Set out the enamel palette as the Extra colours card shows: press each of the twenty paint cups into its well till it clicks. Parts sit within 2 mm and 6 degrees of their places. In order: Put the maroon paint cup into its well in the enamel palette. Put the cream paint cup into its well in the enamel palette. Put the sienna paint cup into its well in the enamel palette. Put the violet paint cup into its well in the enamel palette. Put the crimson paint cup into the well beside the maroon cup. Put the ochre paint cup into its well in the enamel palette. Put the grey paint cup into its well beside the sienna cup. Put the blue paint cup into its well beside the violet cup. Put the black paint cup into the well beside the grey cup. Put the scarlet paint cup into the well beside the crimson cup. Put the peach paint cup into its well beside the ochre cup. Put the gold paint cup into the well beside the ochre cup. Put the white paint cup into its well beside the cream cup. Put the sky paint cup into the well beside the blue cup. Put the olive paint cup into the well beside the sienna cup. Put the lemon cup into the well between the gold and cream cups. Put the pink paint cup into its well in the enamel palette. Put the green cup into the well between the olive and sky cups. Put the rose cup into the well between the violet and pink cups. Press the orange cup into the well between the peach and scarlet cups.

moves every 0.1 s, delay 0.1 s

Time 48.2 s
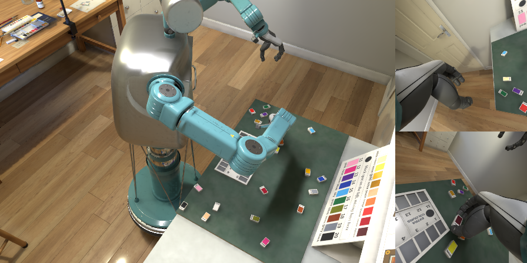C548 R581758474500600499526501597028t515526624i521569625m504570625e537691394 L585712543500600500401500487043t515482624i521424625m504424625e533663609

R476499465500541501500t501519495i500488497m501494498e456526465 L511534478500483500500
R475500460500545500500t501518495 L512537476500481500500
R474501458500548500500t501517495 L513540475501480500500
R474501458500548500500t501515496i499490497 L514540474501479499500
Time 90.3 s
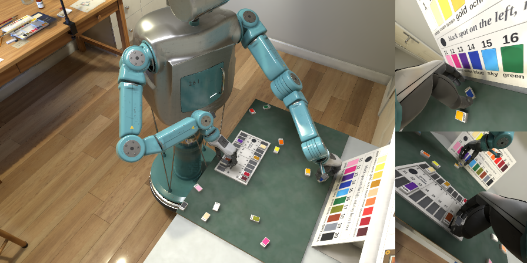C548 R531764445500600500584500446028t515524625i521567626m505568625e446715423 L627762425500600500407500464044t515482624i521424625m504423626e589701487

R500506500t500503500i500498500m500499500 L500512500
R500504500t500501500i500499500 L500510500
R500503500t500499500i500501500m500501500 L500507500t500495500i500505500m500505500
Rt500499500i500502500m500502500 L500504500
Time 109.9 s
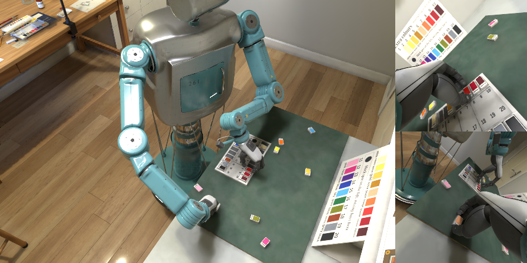C548 R509768387500600500560500580027t515527624i521569625m504569625e452698414 L554762436500600500416500554024t515474624i521435625m504434625e580727504

R500498500t501516496i499489498 L500502500t500498500i500503500m500502500
R500495500t501513497i499491498m501494498 L500503500t501492498i500507499m500505499
R500492500t500511498i500493499m501495499 L500507500t502484494i499512496m500508498
R500491500t500508498i500495499m501496499 L500511500t500502500i500499500m500500501
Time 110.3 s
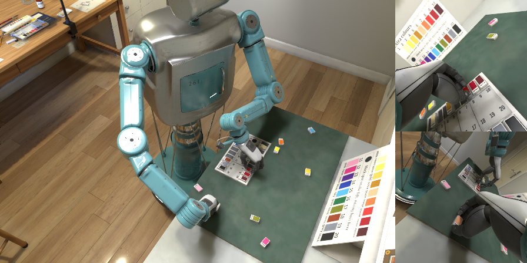C548 R509766387500600500561500580027t515527624i521569625m504569625e452697414 L554763436500600500416500554009t516464623i521440624m504438624e580728505

R500490500t500506498i500496499m500497499 L500513500t500493498i500505499m500503500e501501502
R500490500t500505499i500497499 L500513501t498512505i501493503m500496503
R501491500t500504499i500498499m500498499 L499514501t498514505i501493503m500495503
R501493499t500506499i500497499m500497499 L499511501t498519504i501487503m500490503
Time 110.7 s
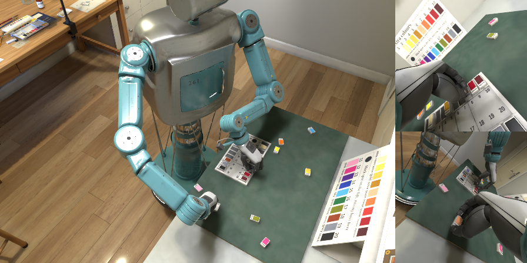C548 R509762388500600500560500580028t515525624i521569625m504569625e450696413 L555765435500600499416501554000t516457621i521445623m504443623e580728505

R501495498t501511498i500495499m500496499 L499494502t498524504i500484503m500487503
R500497498t501514497i500492499m500495499 L499478502t498527504i500483503m500486503
Rt501514496 L500476500t499516502i500492501m500493501
Rt501512497 Lt500499500i500502500m500501500
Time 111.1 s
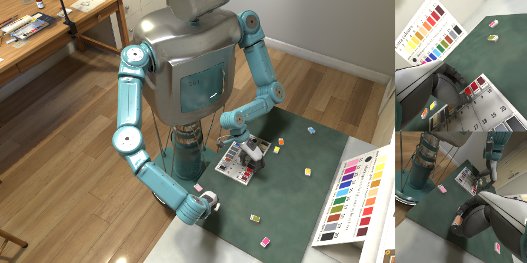C548 R509760387500600500561500580028t515526624i521569625m504569625e449695412 L555761436500600500416500554031t514477625i521430626m504431626e580727504

Rt501510498i499494499m500496499 Lt501492499i500505499m500504499
Rt500507499i499496499 Lt501491499m500504499
Rt500505499i499497499m500497499
R503498504500503500500t500503499i500498499m500498499 L503499500500502500500t500504500i500495500m500495500
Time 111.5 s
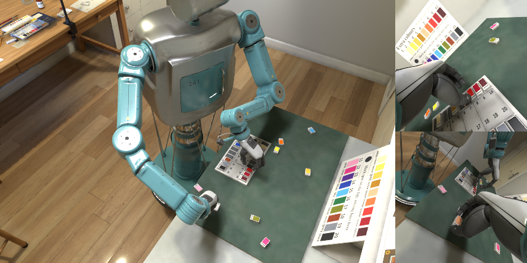C548 R509760387500600500561500580028t515526624i521569626m504569626e449695412 L555758436500600500416500554026t515474625i521433625m504433625e581726503

R507496509500506499500t500503499i500499499 L508497500500505500500t500509500i500491500m500491500
R515494518499513500500e482496499 L519495500500511500500
R525493530499522500500t500507499i500497500e478496499 L531495500500519500500i500495500
R534493540500528500500t501512498i500494499m500496499e479496500 L539495500500524500500
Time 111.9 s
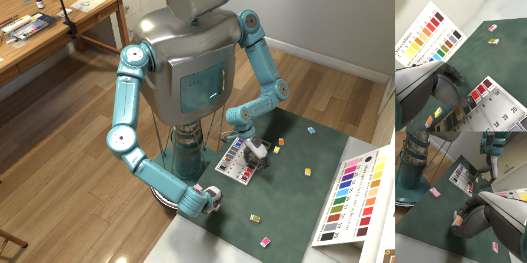C548 R514758392499600499571501570029t515525624i521569625m504569625e445694412 L560756436500600500423500563042t515482625i521425625m504425625e585725505

R537496544500530499500t501518496i500489498m500494498e487497500 L543496500500527501500
R536497544500531499500m501493498 L543498500500527501500
R535498543501530499500t501513497i500491498m501494499 L541499499499526500500e536477531
R535500543501529499500t501508498i500495499m500496499e513507501 L540501500499525500500
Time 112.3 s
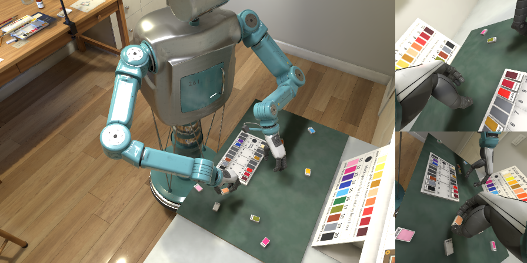C548 R529757410499600499594502534027t515527624i521569625m504569625e439692412 L577755435500600501452500588043t515483625i521424626m504424625e603718517

R536502543500528499500t500506499i500496499e520523506 L541502500500526501500
R537503543500530498500t500504499i500498499m500497499e527531511 L542503500500526501500
R538504543500531498500t500503499 L543503499500527500500
R538505543500532499500m500498499 L543505500500527500500
